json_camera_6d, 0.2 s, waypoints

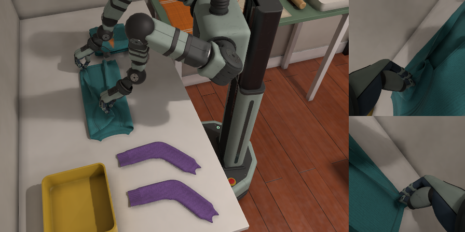R -417 -219 1459, -19 67 72, -94 9 -33, 0, tips 13 33 104, 19 43 106, 3 41 106, -11 41 102. L -267 -34 1291, -19 67 72, 94 -9 33, 0, tips 14 -33 105, 18 -45 106, 6 -43 104, -11 -40 102. Base. Camera 1001, 0 -64 -76
{"right": {"position": [-0.417, -0.219, 1.459], "rotation": [0.289, 0.737, -0.611, -0.938, 0.092, -0.333], "gripper": 0.000, "thumb": [0.013, 0.033, 0.104], "index": [0.019, 0.043, 0.106], "middle": [0.003, 0.041, 0.106], "ring": [-0.011, 0.041, 0.102]}, "left": {"position": [-0.267, -0.034, 1.291], "rotation": [-0.287, -0.737, 0.612, 0.939, -0.089, 0.333], "gripper": 0.000, "thumb": [0.014, -0.033, 0.105], "index": [0.018, -0.045, 0.106], "middle": [0.006, -0.043, 0.104], "ring": [-0.011, -0.040, 0.102]}, "base": [0.000, 0.000, 0.000]}

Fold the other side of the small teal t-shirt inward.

{"right": {"position": [-0.409, -0.221, 1.462], "rotation": [0.290, 0.739, -0.608, -0.950, 0.146, -0.276], "gripper": 0.028, "thumb": [0.012, 0.019, 0.104], "index": [0.017, 0.060, 0.104], "middle": [0.004, 0.059, 0.105], "ring": [-0.010, 0.058, 0.102]}, "left": {"position": [-0.257, -0.033, 1.293], "rotation": [-0.287, -0.736, 0.614, 0.952, -0.147, 0.270], "gripper": 0.033, "thumb": [0.012, -0.016, 0.105], "index": [0.017, -0.063, 0.105], "middle": [0.003, -0.062, 0.106], "ring": [-0.011, -0.061, 0.102]}, "base": [0.000, 0.000, 0.000]}
